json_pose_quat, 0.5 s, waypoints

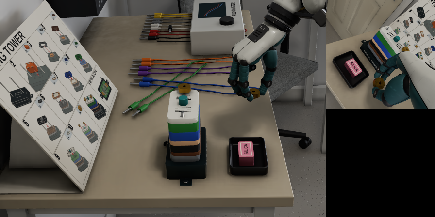R 423 -338 972, 1 0 -100, 95 30 0, 18, tips 15 30 124, 24 61 125, 6 64 125, -10 42 56, -22 42 51. Base. Camera 599 523 1441, 1 -87 -50, -100 3 -8
{"arm": {"position": [0.423, -0.338, 0.972], "rotation": [0.004, 0.593, 0.805, 0.000], "gripper": 0.018, "thumb": [0.015, 0.030, 0.124], "index": [0.024, 0.061, 0.125], "middle": [0.006, 0.064, 0.125], "ring": [-0.010, 0.042, 0.056], "little": [-0.022, 0.042, 0.051]}, "base": [0.000, 0.000, 0.000]}

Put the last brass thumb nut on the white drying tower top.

{"arm": {"position": [0.518, -0.281, 1.027], "rotation": [0.001, 0.326, 0.945, 0.001], "gripper": 0.003, "thumb": [0.016, 0.045, 0.119], "index": [0.023, 0.054, 0.123], "middle": [0.006, 0.056, 0.122], "ring": [-0.010, 0.042, 0.057]}}
